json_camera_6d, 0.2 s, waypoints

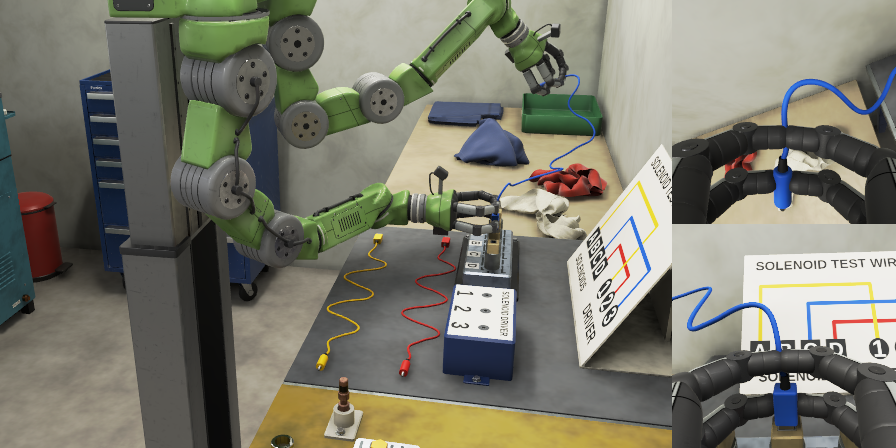R 328 -21 1530, 98 6 -21, -22 36 -91, 0, tips 18 -6 129, 18 3 129, -18 14 129, -18 -13 129. L 502 -316 1742, 70 59 40, -33 76 -55, 0, tips 18 5 128, 18 -4 128, -18 -12 128, -18 11 128. Base. Camera 682, -1 -93 -37
{"right": {"position": [0.328, -0.021, 1.530], "rotation": [-0.020, -0.930, -0.368, -0.218, 0.363, -0.906], "gripper": 0.000, "thumb": [0.018, -0.006, 0.129], "index": [0.018, 0.003, 0.129], "middle": [-0.018, 0.014, 0.129], "ring": [-0.018, -0.013, 0.129]}, "left": {"position": [0.502, -0.316, 1.742], "rotation": [0.630, -0.257, -0.733, -0.333, 0.763, -0.554], "gripper": 0.000, "thumb": [0.018, 0.005, 0.128], "index": [0.018, -0.004, 0.128], "middle": [-0.018, -0.012, 0.128], "ring": [-0.018, 0.011, 0.128]}, "base": [0.000, 0.000, 0.000]}

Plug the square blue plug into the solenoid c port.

{"right": {"position": [0.328, -0.006, 1.534], "rotation": [-0.012, -0.931, -0.365, -0.218, 0.358, -0.908], "gripper": 0.000, "thumb": [0.018, 0.014, 0.112], "index": [0.018, -0.028, 0.099], "middle": [-0.018, -0.018, 0.102], "ring": [-0.018, 0.018, 0.102]}, "left": {"position": [0.502, -0.316, 1.743], "rotation": [0.630, -0.260, -0.732, -0.335, 0.759, -0.558], "gripper": 0.000, "thumb": [0.018, -0.014, 0.112], "index": [0.018, 0.026, 0.100], "middle": [-0.018, 0.019, 0.103], "ring": [-0.018, -0.019, 0.103]}, "base": [0.000, 0.000, 0.000]}
